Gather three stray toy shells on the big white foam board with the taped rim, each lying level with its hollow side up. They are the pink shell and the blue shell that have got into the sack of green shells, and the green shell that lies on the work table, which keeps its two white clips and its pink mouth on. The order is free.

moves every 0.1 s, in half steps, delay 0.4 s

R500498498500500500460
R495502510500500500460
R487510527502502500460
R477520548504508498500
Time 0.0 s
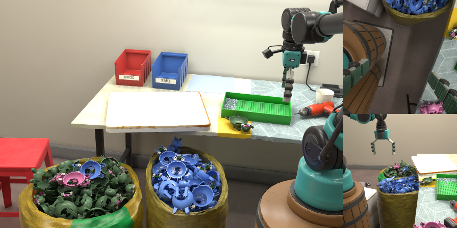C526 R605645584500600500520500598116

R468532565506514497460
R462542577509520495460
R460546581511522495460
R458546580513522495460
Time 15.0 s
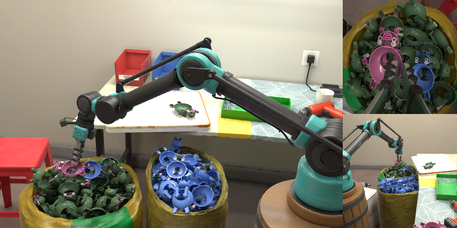C526 R417729610473596498523509597008

R504452502500502502500
R511430511498506502500
R520416522498510502500
R533412537496514502500
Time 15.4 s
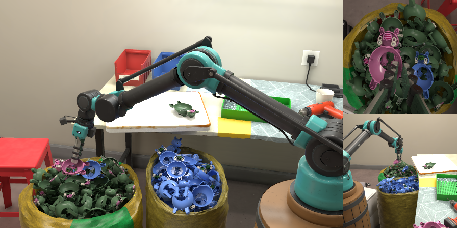C526 R417727610473596498523509597008

R541420550496516502500
R548432563496518504500
R554442569496518504500
R557450574496518504500
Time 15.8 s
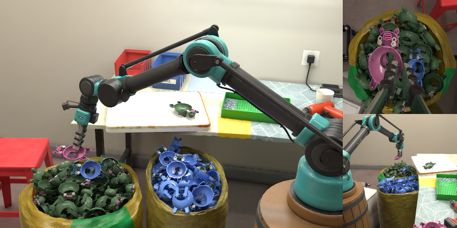C526 R420712614472596498529510595008

R559458574496518502500
R561466578496518502500
R561470578496518502500
R563474578496518502500
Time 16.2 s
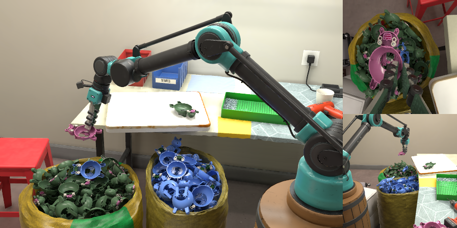C526 R431698629470595498541515590008

R563478580496518502500
R562482582496518504500
R563486580496518504500
R563486580496518502500
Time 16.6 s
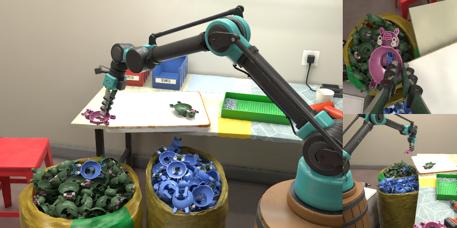C526 R444691646468595498553519583008

R565488581496518502500
R565490581498518502500
R562490582498518502500
R562492582496518502500
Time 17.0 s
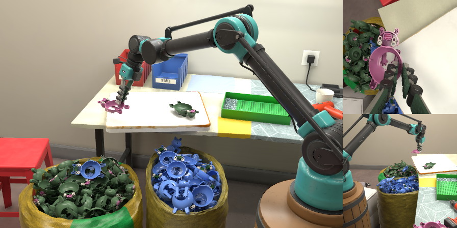C526 R458688665466594499563523574008

R565496581496518504500
R563500580496518504500
R563506580496518502500
R561514578498516502500
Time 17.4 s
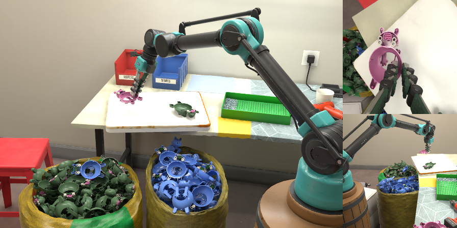C526 R472687684465594501573526563008

R555524572498514502500
R541536552498510502500
R525544531500506500500
R511538513
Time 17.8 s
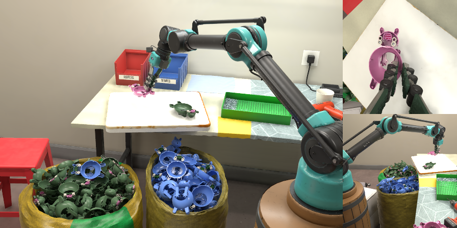C526 R486689702464593502580530552008

R506526503
R504512498
R502500498
hold
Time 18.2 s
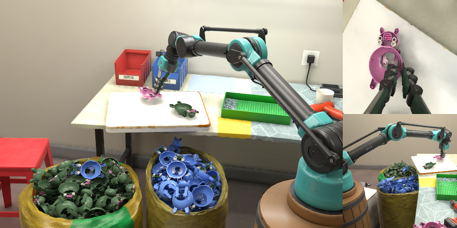C526 R494698712463593503583532546008

hold
R500500498500500500524
hold
hold
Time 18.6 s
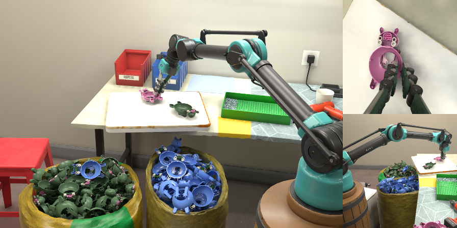C526 R494700713463593503583532546008

hold
hold
hold
hold
hold
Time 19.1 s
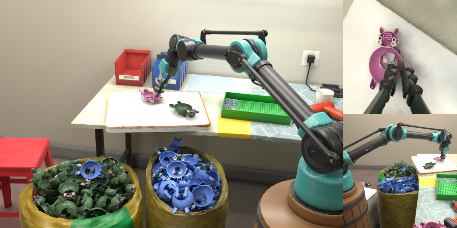C526 R494700713463593503583532546010

hold
hold
R508476499
R515454495
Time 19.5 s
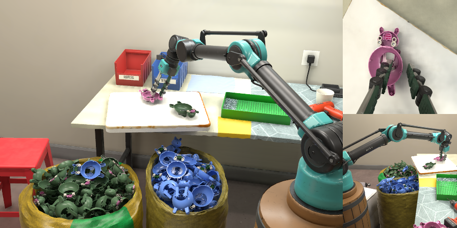C526 R494701713463593503583532546033

R510434481502498498500
R498424462504494496500
R476438437509488493500
R455460421511482491500
R442476412513480489500
